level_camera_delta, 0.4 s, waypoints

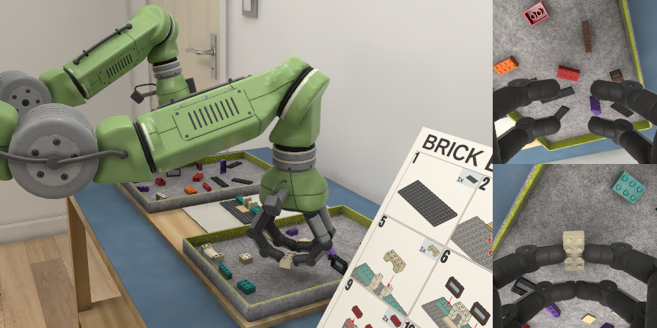R 73 378 724, 3 100 7, -92 0 39, 11, tips 18 -14 130, 18 13 130, -18 6 130, -18 -5 130. L -126 323 1163, 24 97 1, -3 0 100, 24, tips 19 20 130, 18 -20 131, -18 -20 131, -18 20 131. Base. Camera 425, 0 31 95, 100 -1 0

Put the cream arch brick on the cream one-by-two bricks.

R462485650499446500489t500506497i500492496m500493496r500507496 L500500500500500500501t500500500i500499500m500500500r500500500 B500500500
